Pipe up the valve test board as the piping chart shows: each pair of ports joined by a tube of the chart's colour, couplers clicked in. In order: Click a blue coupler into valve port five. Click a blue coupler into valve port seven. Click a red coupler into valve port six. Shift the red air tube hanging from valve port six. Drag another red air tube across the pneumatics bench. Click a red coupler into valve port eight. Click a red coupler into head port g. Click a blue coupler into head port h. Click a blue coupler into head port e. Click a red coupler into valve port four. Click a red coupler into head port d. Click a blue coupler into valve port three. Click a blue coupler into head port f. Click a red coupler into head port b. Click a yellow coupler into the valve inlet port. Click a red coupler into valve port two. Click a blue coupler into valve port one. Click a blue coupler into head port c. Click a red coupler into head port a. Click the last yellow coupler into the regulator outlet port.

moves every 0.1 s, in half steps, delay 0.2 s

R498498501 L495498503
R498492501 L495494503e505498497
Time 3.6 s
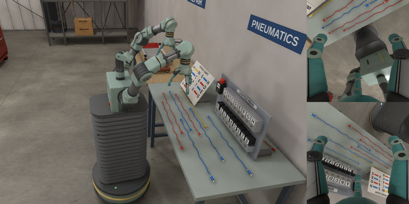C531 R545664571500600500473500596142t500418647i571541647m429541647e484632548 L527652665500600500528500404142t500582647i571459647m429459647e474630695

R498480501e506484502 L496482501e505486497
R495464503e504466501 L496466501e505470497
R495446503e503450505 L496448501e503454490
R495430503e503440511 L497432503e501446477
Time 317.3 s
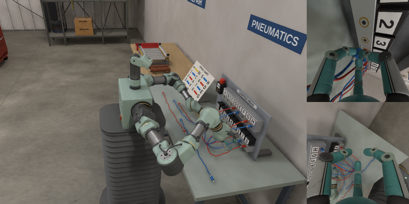C531 R599696478560579513423561484032t500476646i521512647m480512647e517674424 L629756604587546479550426545010t500510642i514495644m487495643e539700668

hold
L498496501500498500500
hold
Lt500499499
hold
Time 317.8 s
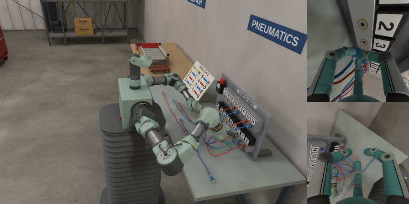C531 R599696478560579513423561484032t500476646i521512647m480512647e517674424 L629756604587546480550426545010t500510642i514495644m487495643e539700668

Li482501491
hold
hold
Lm514503493
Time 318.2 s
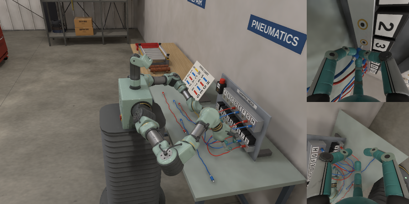C531 R599696478560579513423561484032t500476646i521512647m480512647e517674424 L629756604587546480549426545010t500511641i514495644m487495643e539700668

hold
Lt500499500
L504496501499498502500
L510496503498492506500
L516494503
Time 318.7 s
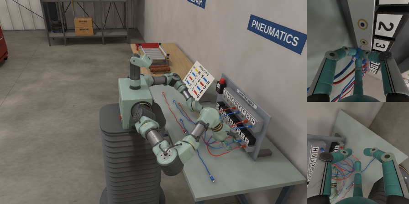C531 R599696478560579513423561484032t500476646i521512647m480512647e517674424 L630755604587546480550426545010t500511642i514495644m487495643e539700668

L517496505498492506500
L515496505
L511496505
L509496505
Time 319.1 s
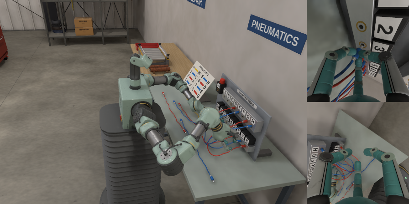C531 R599696478560579513423561484032t500476646i521512647m480512647e517674424 L633755605586548483550428548010t500510642i514495644m487495643e541698665

L505498504
L503498503
hold
L501498502
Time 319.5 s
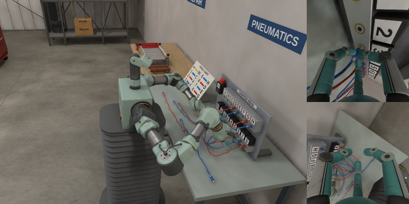C531 R599696478560579513423561484032t500476646i521512647m480512647e517674424 L634755605586548483550428548010t500510642i513495644m487495643e541698665

hold
hold
hold
L501496502t500496498i478505487m519505490
L505496504t500494497i476507485m521507488
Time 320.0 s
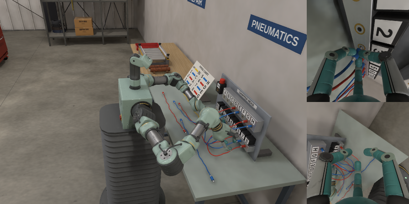C531 R599696478560579513423561484032t500476646i521512647m480512647e517674424 L634755605586548483550428548010t500510642i513495644m487495643e541698664

L509496505i476507484m521507487
L513496506
L517498507
L517498505
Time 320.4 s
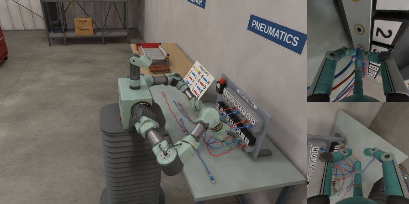C531 R599696478560579513423561484032t500476646i521512647m480512647e517674424 L635755605586548483550428548008t500509641i513495643m487495643e542698664

L519498506
L521498506m521506488
L523498507t500497499
L521498506501500498500m522506488
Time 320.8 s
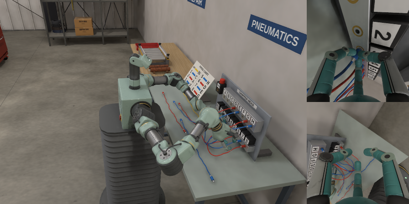C531 R598696478560579513423561484032t500476646i521512647m480512647e518674424 L636755606586549483550428548007t500508640i513494643m488495643e542697663

Lt500495497i481511488m519509488
L508500502
L502500501
L494500498t500497499m519504490e500496500
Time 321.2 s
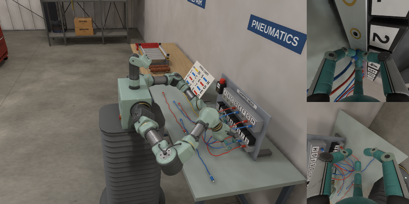C531 R599696478560579513423561484032t500476646i521512647m480512647e518674424 L637755606586548483550428548006t500507639i513493643m488497642e543697663

L490500497
L487500496i480508488m519503489
L485500495m519502489
Lt500495497
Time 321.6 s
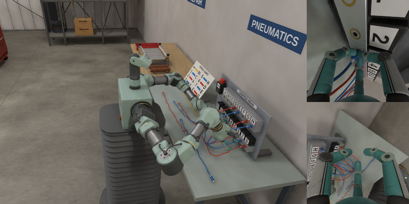C531 R599696478560579513423561484032t500476646i521512647m480512647e517674424 L637755606586548483550427548005t500507640i513495642m488500642e543697663

Lm519501489
Li480506489
Lm520501489
hold
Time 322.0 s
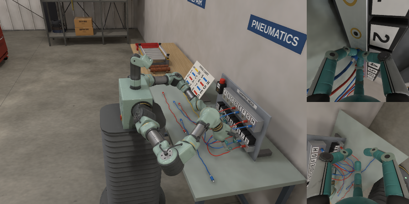C531 R599696478560579513423561484032t500476646i521512647m480512647e517674423 L637755606586548484549427548005t500507640i513497643m488500642e542697664

Lt500497498i485505491m513504492
L494498498t500499499i495501497m505500497
L498498501t500501500i501499500m499499500
L498496501t500502500i502498500m498498500
L496498501t500503500i503497500m497498500
L494498500
